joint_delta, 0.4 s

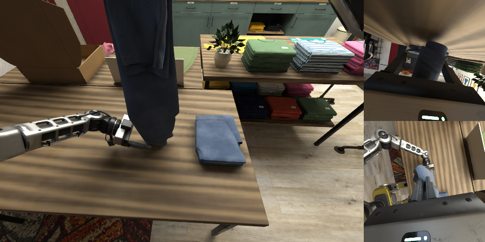R joints 107 3 -58 63 103 -98 -17, 451 85 1315, 2 50 -87, 100 -5 0, 9. L joints 57 43 -91 66 -25 57 -112, 459 125 860, -5 -91 -41, 100 -5 0, 86. Torso joints 471. Base. Head 0 49. Camera 118 0 1342, 66 0 -75, 0 -100 0

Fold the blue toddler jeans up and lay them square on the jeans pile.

R501500501500500500500497 L500500500500500500500492 E501500
